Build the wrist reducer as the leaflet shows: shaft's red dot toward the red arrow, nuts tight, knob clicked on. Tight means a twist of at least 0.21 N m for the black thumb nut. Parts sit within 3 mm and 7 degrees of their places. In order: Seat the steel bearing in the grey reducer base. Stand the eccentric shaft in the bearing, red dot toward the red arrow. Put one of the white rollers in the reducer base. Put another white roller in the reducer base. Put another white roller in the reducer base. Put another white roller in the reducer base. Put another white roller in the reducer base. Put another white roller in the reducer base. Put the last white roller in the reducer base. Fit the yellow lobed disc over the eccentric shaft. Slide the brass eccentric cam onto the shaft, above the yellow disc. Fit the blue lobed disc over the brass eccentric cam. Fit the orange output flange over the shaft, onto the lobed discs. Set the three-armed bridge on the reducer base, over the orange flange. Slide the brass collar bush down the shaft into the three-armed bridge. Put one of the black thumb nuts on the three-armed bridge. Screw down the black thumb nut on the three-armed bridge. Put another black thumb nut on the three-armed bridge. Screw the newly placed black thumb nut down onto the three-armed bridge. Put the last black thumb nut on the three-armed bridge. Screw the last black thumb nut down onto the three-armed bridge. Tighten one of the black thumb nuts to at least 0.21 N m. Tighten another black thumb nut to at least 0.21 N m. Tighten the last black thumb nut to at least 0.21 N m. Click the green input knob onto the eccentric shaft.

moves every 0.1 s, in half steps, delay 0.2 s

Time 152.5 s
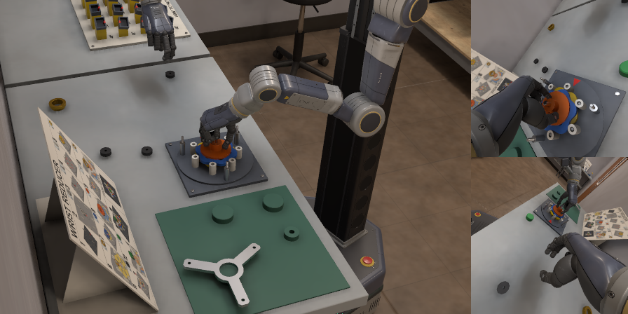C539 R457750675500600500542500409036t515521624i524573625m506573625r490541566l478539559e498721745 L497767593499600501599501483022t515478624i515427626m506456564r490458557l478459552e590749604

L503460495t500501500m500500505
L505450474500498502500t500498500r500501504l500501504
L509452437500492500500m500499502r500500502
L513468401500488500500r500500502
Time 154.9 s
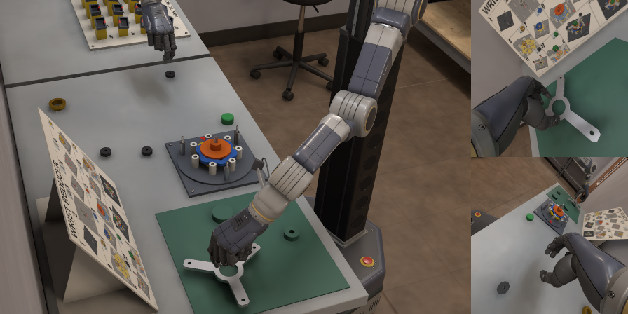C539 R457749675500600500542500409036t515521624i524573625m506573625r490541566l478539559e498721745 L506768495500600501594500534027t515482624i515424626m506456574r490460566l479461560e574721565

L500498502
hold
L500498502
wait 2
Lt500503500i500498500
Lt500511500i500489500
Lt500515500i500485500
hold
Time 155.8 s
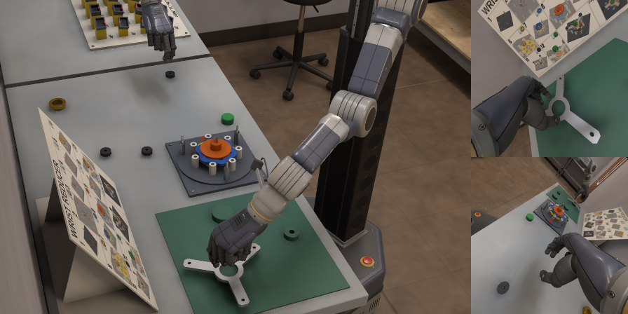C539 R457750675500600500542500409036t515521624i524573625m506573625r490541566l478539559e498721745 L506768495500600500594500534029t515483624i515423626m506456574r490460566l479461560e574721565

hold
hold
L502500502
L502514502498500502500
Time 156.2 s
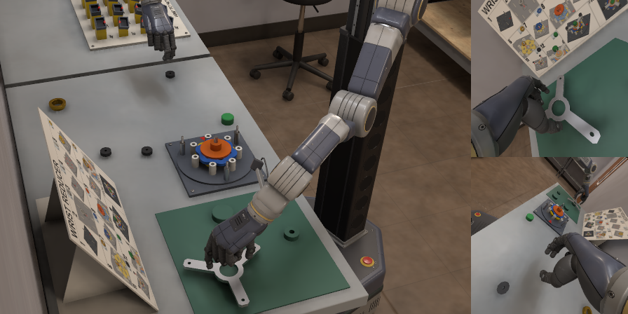C539 R457750675500600500542500409036t515521624i524573625m506573625r490541566l478539559e498721745 L506768495500600500594500534049t515497624i515409626m506456574r490460566l479461560e574721565

L501528504
L501534504
L502530502
L502518502
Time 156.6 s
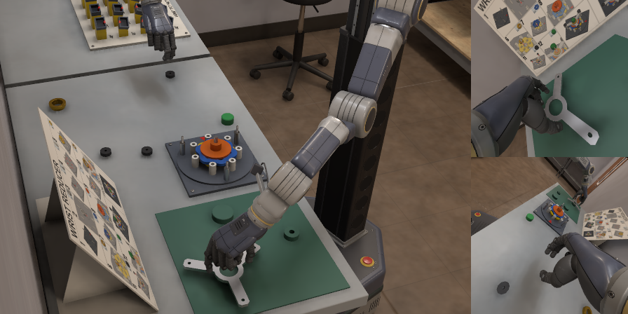C539 R457750675500600500542500409036t515521624i524573625m506573625r490541566l478539559e498721745 L506773495499600500594501534050t515497624i515409626m506456574r490460566l479461560e574722565

hold
hold
hold
hold
hold
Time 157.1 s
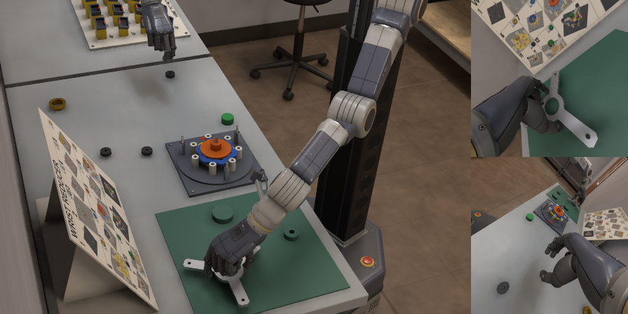C539 R457750675500600500542500409036t515521624i524573625m506573625r490541566l478539559e498721745 L506776495499600500594501534050t515497624i515409626m506456574r490460566l479461560e574722566

L504498501
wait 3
Lt500495500i500503500
hold
Li500503500
Lt500496500i500503500
Lt500496500i500503500
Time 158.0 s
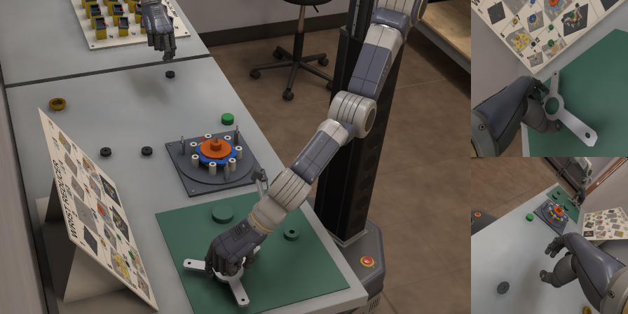C539 R457750675500600500542500409036t515521624i524573625m506573625r490541566l478539559e498721745 L506776495499600500594501534045t515494624i515411626m506456574r490460566l479461560e574722566

Lt500496500i500503500
Lt500496500i500504500
Lt500499500i500501500
Lt501494500i501505500m500500499r500500499l500500499
Lt501489499i501510499m500500497r500500497l500500497
Lt501487499i501512499
Lt501486499i501513499m500500497r500500497l501500497
Li501514499m500500497r500500497l501499497
Lm500500497r500500497
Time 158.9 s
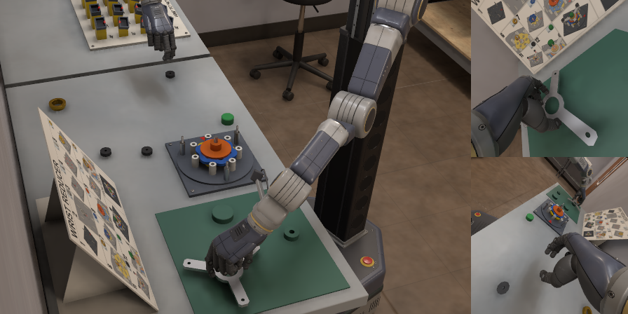C539 R457750675500600500542500409036t515521624i524573625m506573625r490541566l478539559e498721745 L506776495499600500594501534038t515489624i515416625m506456572r490460564l479461557e574722566

Lm500500497r500500497l500500498
L503488503m500500497r500500497l500500498
L502468510
L498456531m500500497r500499498l500499498
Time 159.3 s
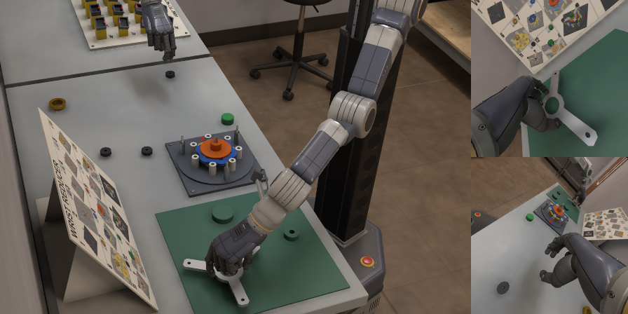C539 R457750675500600500542500409036t515521624i524573625m506573625r490541566l478539559e498721745 L506776495499600500594501534038t515489624i515416625m506456568r490460560l479460554e574722566

L495460571
L491468602
L488474617m500499498r499499499l500499499
L487476621
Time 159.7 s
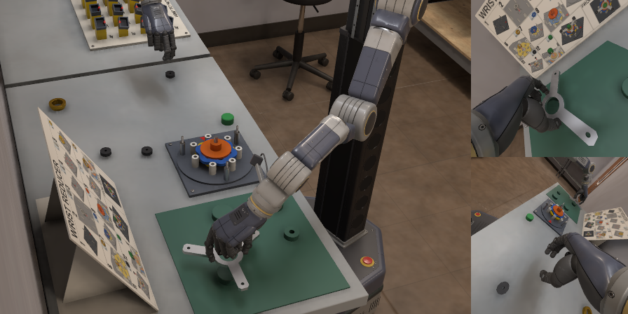C539 R457750675500600500542500409036t515521624i524573625m506573625r490541566l478539559e498721745 L505769503499600500594501534038t515489624i515416625m507456564r490459558l479459552e576729571

L489478621
L489478619r500499499
L489480619
L489480621
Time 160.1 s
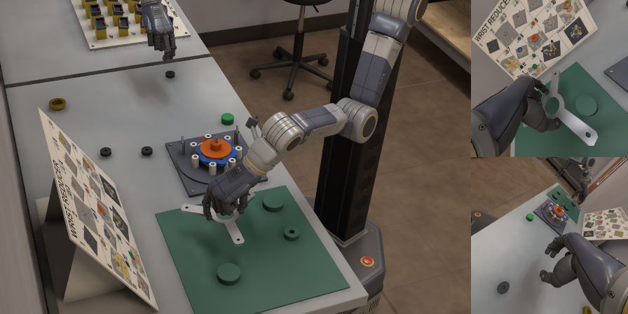C539 R457750675500600500542500409036t515521624i524573625m506573625r490541566l478539559e498721745 L503763529499600499594501535039t515489624i515416625m507455563r490458557l478459551e581740586

L489478621
L489478619
L489478619
L490478617
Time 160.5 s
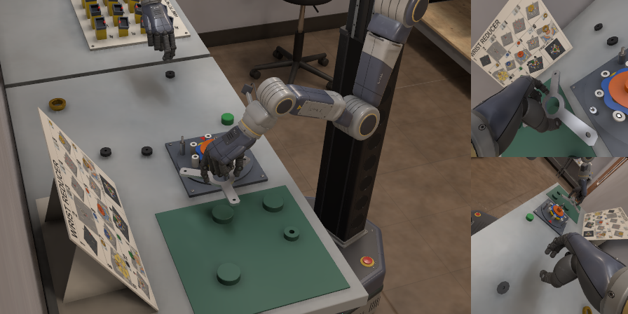C539 R457750675500600500542500409036t515521624i524573625m506573625r490541566l478539559e498721745 L500759556499600499594501535039t515489624i515416625m507455563r490458556l478458551e584746597

L491480612
L492490598
L495508571
L497524544
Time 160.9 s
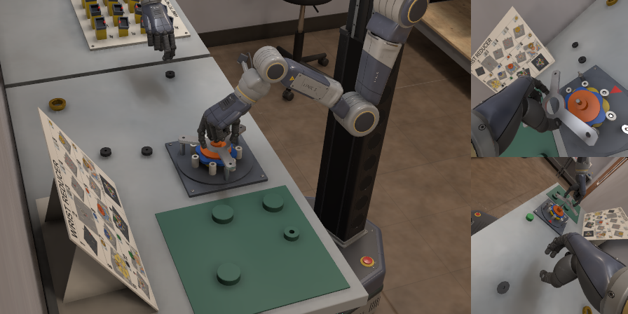C539 R457750675500600500542500409036t515521624i524573625m506573625r490541566l478539559e498721745 L498754582499600499594501535039t515489624i515416625m507455563r490458556l478458551e585748603

L500534520
L503530505
hold
hold
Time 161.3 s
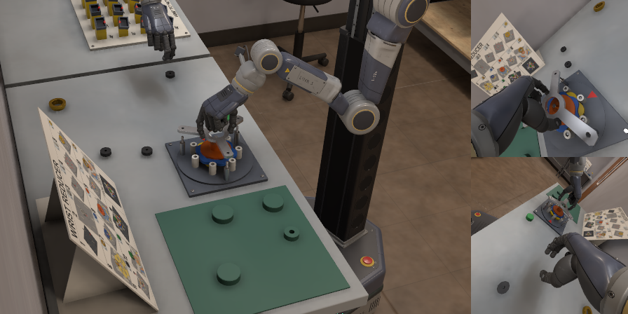C539 R457750675500600500542500409036t515521624i524573625m506573625r490541566l478539559e498721745 L497759593500600500594501535039t515489624i515416625m507455563r490458556l478458551e588749607

L502498502
hold
L502500500
L502502498
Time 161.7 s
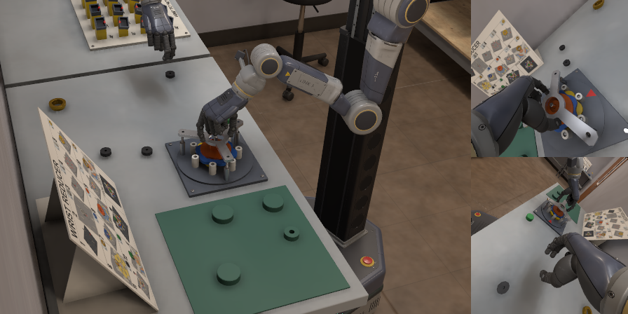C539 R457750675500600500542500409036t515521624i524573625m506573625r490541566l478539559e498721745 L497761593499600500594501535039t515489624i515416625m507455563r490458556l478458551e589749607

L502504498500500502500
L502506498
L502508500
L502510500
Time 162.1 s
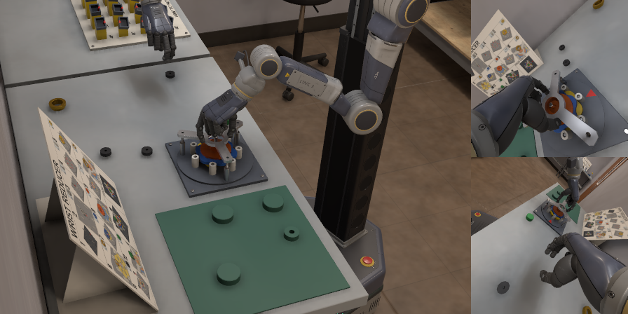C539 R457750675500600500542500409036t515521624i524573625m506573625r490541566l478539559e498721745 L497762593499600500594501534039t515489624i515416625m507455563r490458556l478458551e589749607

L502510502
L502508500
L504508499
L504508499
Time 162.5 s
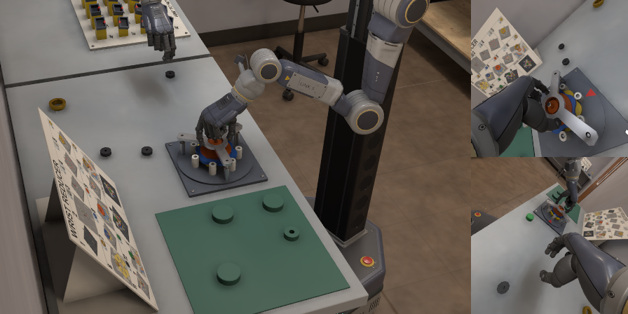C539 R457750675500600500542500409036t515521624i524573625m506573625r490541566l478539559e498721745 L496764593499600500594501534039t515489624i515416625m507455563r490458556l478458551e590750608

L502510500
L502508500
L502506502
hold
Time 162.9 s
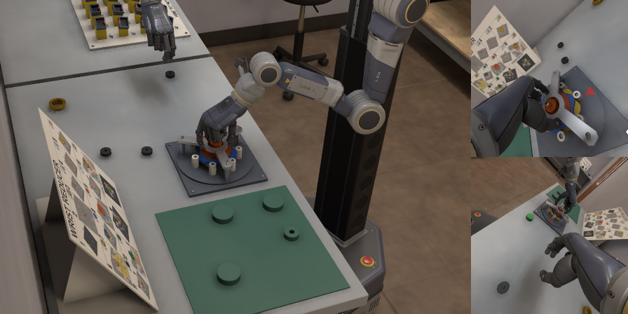C539 R457750675500600500542500409036t515521624i524573625m506573625r490541566l478539559e498721745 L496767593499600500594501534039t515489624i515416625m507455563r490458556l478458551e592750608

hold
hold
Rt500497501i499504501m500497499
Rt500488502i497515502m499484489
Rt500477501i496525501m499474471
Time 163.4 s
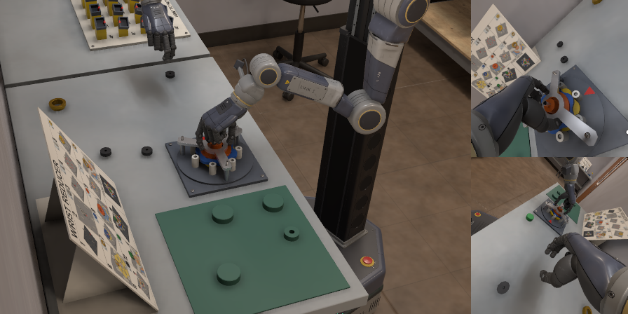C539 R457750675500600500542500409037t515521624i524573625m506573625r490541566l478539559e498721745 L496767593499600500594501534039t515489624i515416625m507455563r490458556l478458551e592750609

Rt500474499i494523499m500478461
Rt500479497i494517496m501489468
Rm501497483
Rm500498493
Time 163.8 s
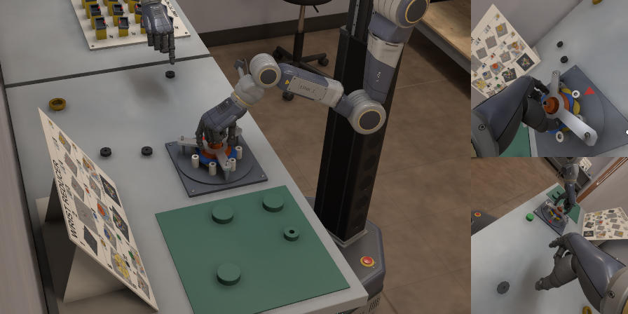C539 R457750675500600500542500409063t515495625i518600626m506545589r490541566l478539559e498721745 L496767593499600500594501534039t515489624i515416625m507455563r490458556l478458551e592750609

Rm500500495
R500498500t501503501i500497501m500500496 L504500499t501489499i501511500
R484502493500508500500t501511502i500489502 L504502499t500496500i500504500
R464508485500518500500t500511501i500488501 Lt500501500i500499500
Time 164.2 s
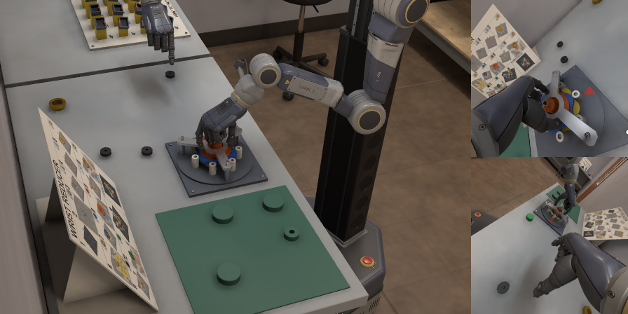C539 R457750675500600500542500409072t515488623i515606624m506543576r490541566l478539559e498721745 L496767593499600500594501534039t515489624i515416625m507455563r490458556l478458551e592750609

R436514477500532500500t500512500i500490500 L502502500t500502500i500498500
R412520470500548502500t500510500i500494499 Lt500504500i500498500
R403524466500560502500t500510500i500491499e474498475 Lt500504500i500497500
R400524464500568502500t500504500i500496500m500500499r500500499e476498474 Lt500507500i500495500m500501505r500502503l501502502
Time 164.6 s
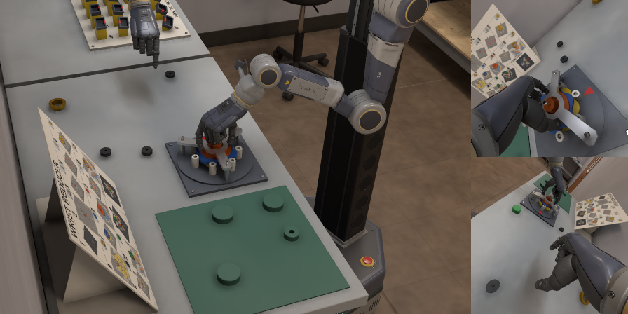C539 R446752672501600500525500403050t515502624i515591626m506543574r490541566l478539559e494721742 L496768593499600500594501534042t515491624i515414625m507455563r490458556l478458551e592750609

R400522464498572502500i500499500m500501500r500499500e475500471 L504498499t500507500m500502507r500502506l500502505
R403520466498574502500t499500500i500498500m500501500 L504492499t500506500i500499500m500502508r500500505l500501504
R403520468500574502500t500505500i500493500m500500499r500500499l501500499 L507472496500502500500t500502500m500500506r500500503l500501503
R403522466501572504500t500499500i499500500m500499500r500501500l501500500 L516454490500504500500t500499500m500499504r500500502l500500502
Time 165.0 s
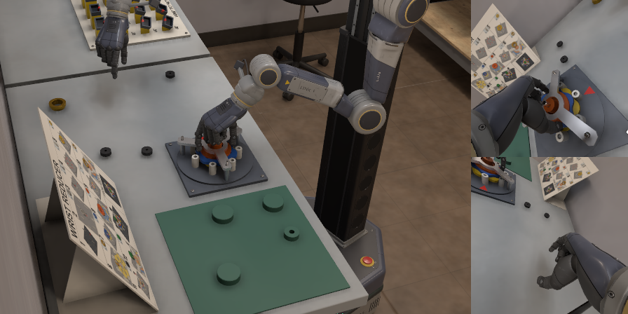C539 R423758664501600500473501404042t515508625i515586626m506544574r490540566l478539559e488721736 L497768593499600500594501534050t515498625i515409625m507457568r490460561l478461554e592750609

R400522462499572504500t500505500i500496500m500499499r500500499 L549456469500512500500r500500502
R396522463499570504500t500501500i500501500m500500501r500500501e453476432 L582466445500524500500m500500501r500500502l501500502
R400520464501562504500t500501500e448466421 L604474433500534500500m500500501r500500502
R409522466501552504500e454464412 L612478429500540500500r500500502l500500502
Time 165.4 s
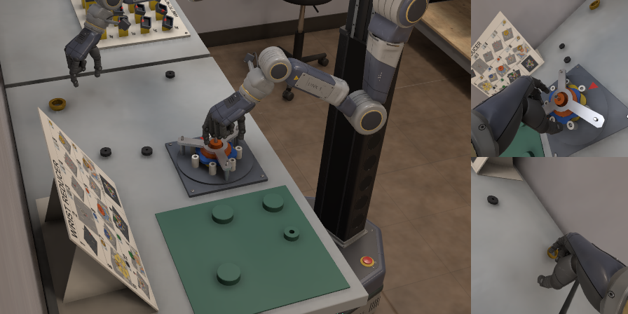C539 R400764657501600500427501432036t515511625i515581626m506543573r490540565l479539559e481719725 L504759588499600500596501528050t515498625i515409625m507456573r490459563l478461557e592750608

R438528477501534504500 L611480427500544498500l500500502
R471530490500518502500 L609482427500546498500
R491520498 L610480429502548498500
L608480430502546498500e490488437
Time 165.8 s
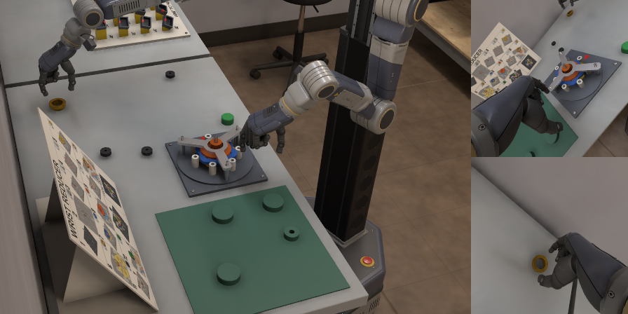C539 R383770651501600500409501459037t515511625i515582626m506544574r490540566l479539559e471712708 L527755572499600499600501497050t515498625i515409625m506456574r490459566l478461559e598751610

L586484445500536500500e505488438
L559488461500524500500e529488445
L545490470500518498500e549486444
L543492472500516498500e558482449
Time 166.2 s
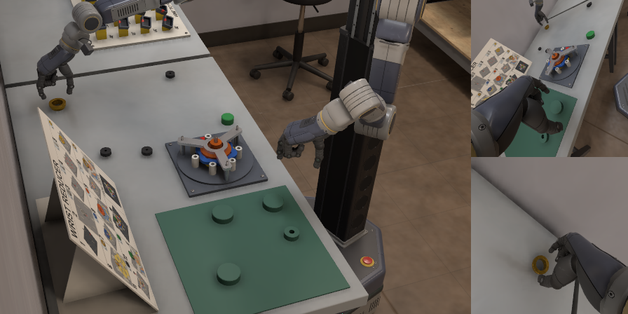C539 R383771651500600500408501460037t515511625i515582626m506544574r490540566l479539559e471712706 L547751559498600500595502468050t515498625i515410625m506456574r490459566l479461560e597749599

L544494474502516498500e557480453
L558490463502518500500e570470446
L582486445500524500500e592452435
L581494450500522500500e585450449
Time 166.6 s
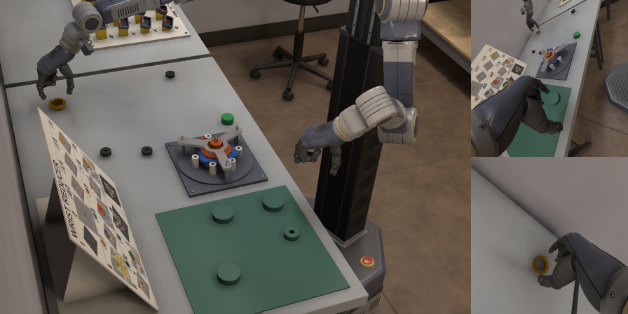C539 R383771651500600500408500460037t515511625i515582626m506544574r490540566l479539559e471712706 L556749552500600500589500455050t515498625i515409625m506456574r490459566l479461560e609745588

L556508467500514500500e556466476
L527512484500508500500e527484490
L509506496e509494496
hold
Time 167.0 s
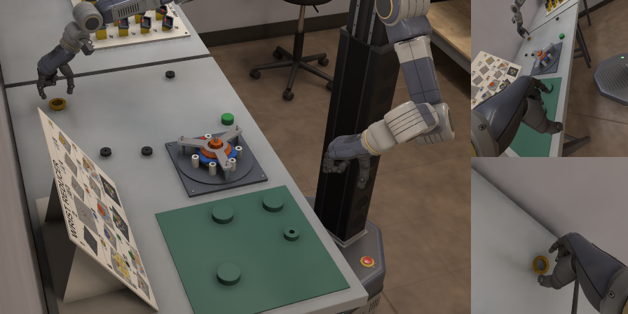C539 R383771650500600500408500460037t515511625i515582626m506544574r490540566l479539559e471712706 L570749542499600500582500443050t515498625i515410625m506456574r490459566l479461560e626737579

hold
R502500502
R500514502498500502500
R498528500
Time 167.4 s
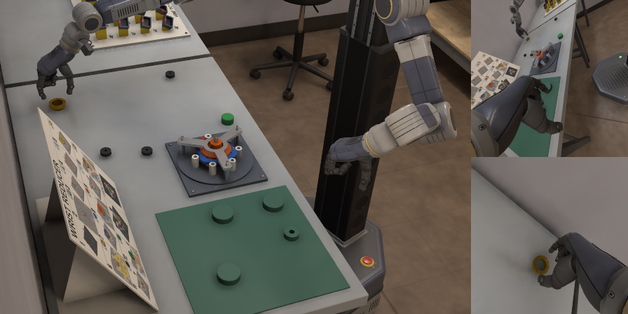C539 R382771651500600500408501460037t515511625i515582626m506544574r490540566l479539559e471712706 L571750542500600500582500443050t515498625i515410625m506456574r490459566l479461560e627736578

R498532500
R500526502
R502516502
hold
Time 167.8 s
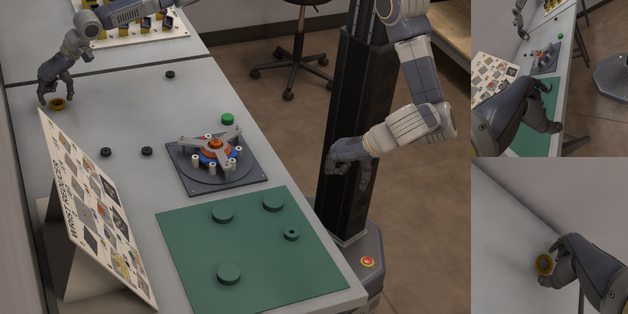C539 R382777651500600500408500460037t515511625i515582626m506544574r490540566l479539559e471714703 L571750542500600500582500443050t515498625i515410625m506456574r490459566l479461560e627736578

hold
hold
Rt500504500i500495500
R502498502
Rt500504500i500495500
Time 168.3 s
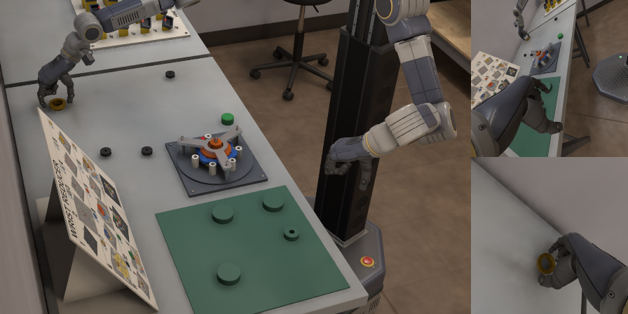C539 R382779651499600500408499460036t515511625i515582626m506544574r490540566l479539559e472714703 L571750542500600500582500443050t515498625i515410625m506456574r490459566l479461560e627736578

Rt500504500i500495500
Rt500504500i500494500
Rt500499500i500494500
Rt500503499i500496499r500500499
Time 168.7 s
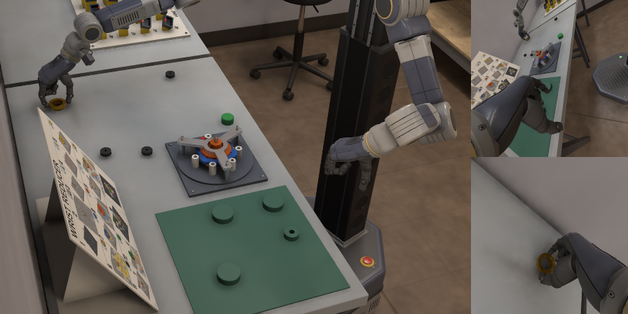C539 R382779651499600500408499460029t515516625i515576626m506544574r490540566l479539559e472714703 L571750542500600500582500443050t515498625i515410625m506456574r490459566l479461560e627736578

Rt501509498i501492498m500500497r500500498l500500498
Rt501515498i501489498r500500497
Rm500500497r500500497l500500497
Rt500514498i501487498m500500497r500500497
Ri502486497m500500497r500500497l501501498
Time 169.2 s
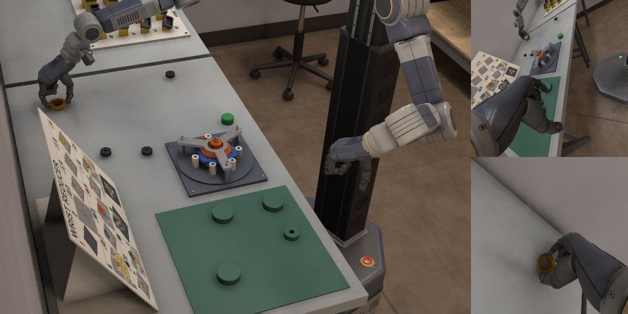C539 R382779651500600500408499460027t515517624i515574625m506544572r490540564l479539558e472714703 L571750542500600500582500443050t515498625i515410625m506456574r490459566l479461560e627736578

Rm500500497r500500497l501501498
hold
Rt501513498m500500497r500500497l500500498
R506486501
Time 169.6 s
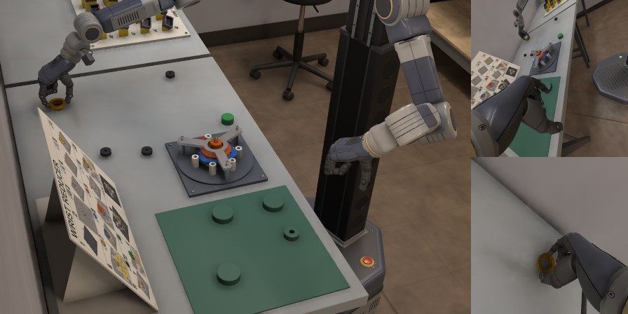C539 R382779651499600500408499460026t515517624i515574625m506544568r490540561l479540555e472714703 L571750542500600500582500443050t515498625i515410625m506456574r490459566l479461560e627736578

R512464497m500500497r500501498l500500498
R534454485500498500500
R571460466500496500500m500501498r499501499l500501499
R599470454500494500500e523526538
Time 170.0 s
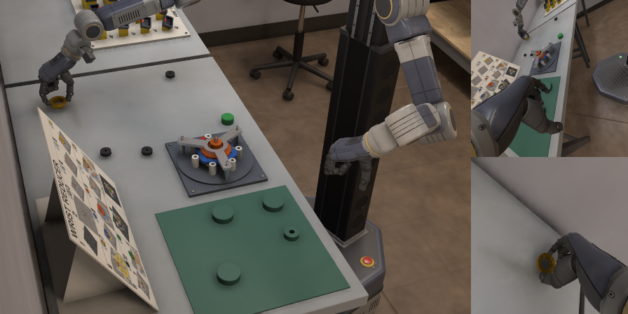C539 R383776650499600500408499460026t515517624i515574625m506544565r491540558l479540553e472714705 L571750542500600500582500443050t515498625i515410625m506456574r490459566l479461560e627736578

R608474450500492500500m500501499r500501499l500501499e523524530
R611478447500492498500e524526515
R613480445500492498500e522524506
R613480445500490498500t502513498r499501499e518522498
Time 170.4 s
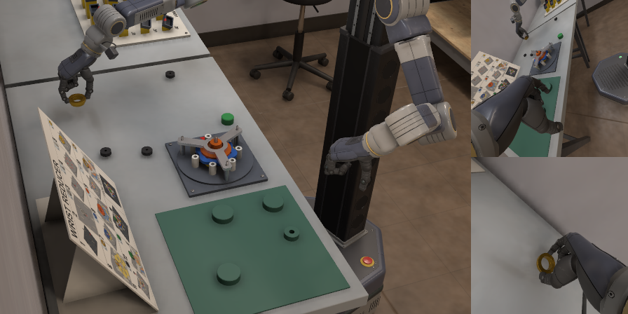C539 R402768641499600500410499457027t515517624i515574625m506545563r490541557l478541552e477720713 L571750542500600500582500443050t515498625i515410625m506456574r490459566l479461560e627736578

R611478447500490498500e514520491
R611478447500490500500e509516486
R611478447500490500500e506514478
R613480445500490498500e503510469
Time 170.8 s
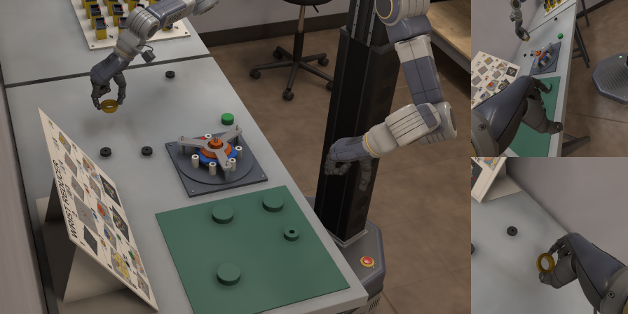C539 R426764629499600499413499451027t516517624i515574625m506545563r490542556l478542551e481725714 L571750542500600500582500443050t515498625i515410625m506456574r490459566l479461560e627736578

R611480445500490498500e500508463
R611478447500490500500e499506455
R612478449500490500500e497504447
R611478447500490498500e495500440
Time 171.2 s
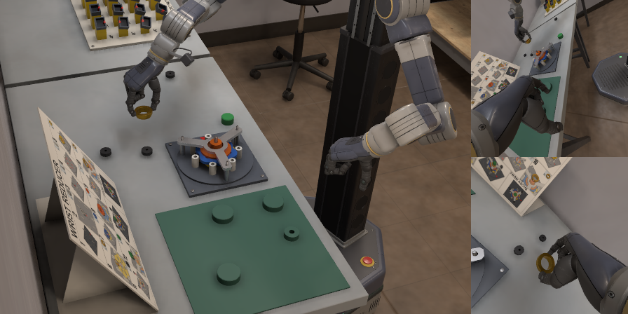C539 R450759616499600498417498444027t516517624i515574625m506545563r490542556l478542551e483728708 L571750542500600500582500443050t515498625i515410625m506456574r490459566l479461560e627736578

R609480448500492498500e497496431
R608478448500492500500e500492424
R606480451500492500500e506490421
R588492461e510494432
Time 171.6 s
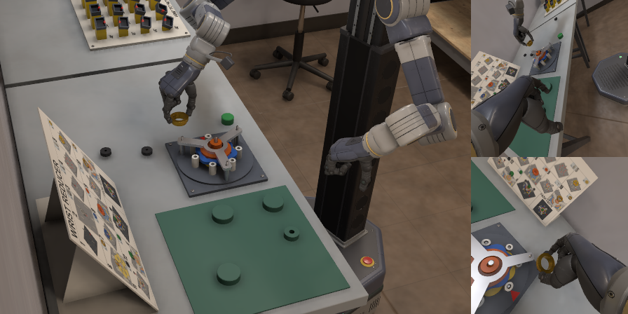C539 R475755604499600498421498439027t516517624i515574625m506545563r490542556l478542551e482729695 L571750542500600500582500443050t515498625i515410625m506456574r490459566l479461560e627736578

R564510472500496498500
R539524483
R517532494
R504528501
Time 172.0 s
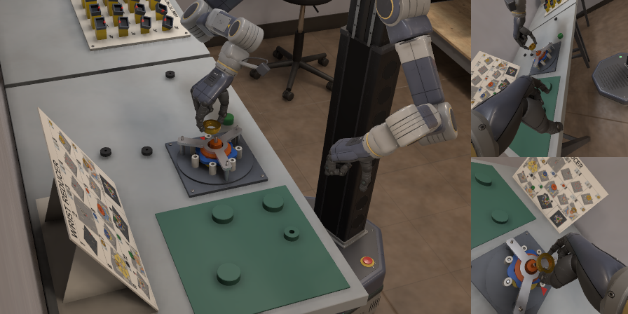C539 R494754594499600498424499436027t516517624i516574625m506545563r490542556l478542551e484728681 L571750542500600500582500443050t515498625i515410625m506456574r490459566l479461560e627736578

R501512504
hold
hold
hold
